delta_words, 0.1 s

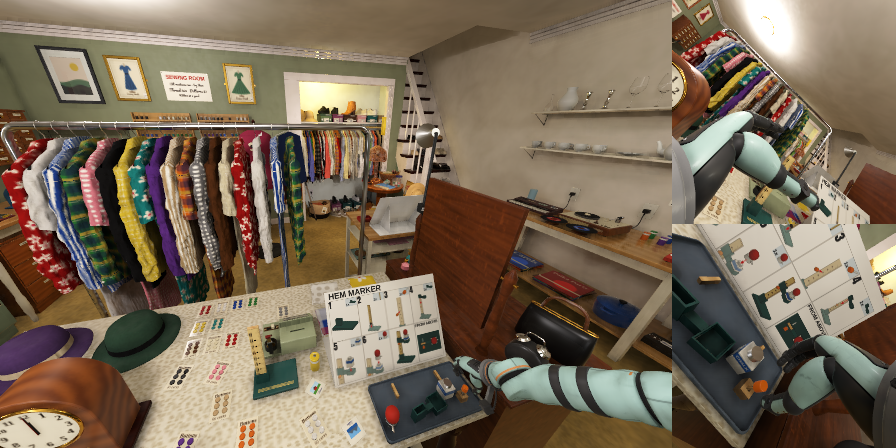R 388 683 409, 18 98 7, -34 -1 94, 42, tips 13 12 104, 20 66 105, 6 66 105. L -312 512 140, 78 -17 61, 63 30 -72, 81, tips 13 10 103, 18 -89 104, 3 -89 105. Base. Camera 779, 0 41 91, 100 -1 0

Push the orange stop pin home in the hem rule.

R down 8 close 7t500506500i500495500m500495500 L right 0 tipaway 0 B500500500
